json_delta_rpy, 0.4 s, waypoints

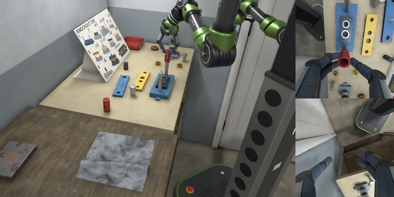R 446 -301 167, 0 0 -100, -50 87 0, 60, tips 0 -39 145, 12 38 146, -12 38 146. L 446 176 172, -3 1 -100, 73 68 -1, 21, tips 0 19 144, 12 -19 146, -12 -18 146. Base. Camera -510 874 671, 70 -44 -56, -50 -86 4

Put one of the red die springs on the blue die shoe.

{"right": {"position": {"x": -0.2, "y": 0.8, "z": 0.7}, "rotation": {"roll": -0.1, "pitch": 0.0, "yaw": 0.0}, "grip": 0.48, "thumb": {"thumb_x": 0.0, "thumb_y": -0.5, "thumb_z": -0.2}, "index": {"index_x": 0.0, "index_y": -0.2, "index_z": 0.2}, "middle": {"middle_x": 0.0, "middle_y": -0.2, "middle_z": 0.2}}, "left": {"position": {"x": 0.0, "y": 0.0, "z": -65.0}, "rotation": {"roll": -1.1, "pitch": -0.8, "yaw": 0.0}, "grip": 0.05, "thumb": {"thumb_x": 0.0, "thumb_y": -9.3, "thumb_z": -2.9}, "index": {"index_x": 0.0, "index_y": 7.6, "index_z": -2.2}, "middle": {"middle_x": 0.0, "middle_y": 8.7, "middle_z": -3.0}}, "base": {"forward": 0.2, "left": 0.3, "turn_left": -0.1}}
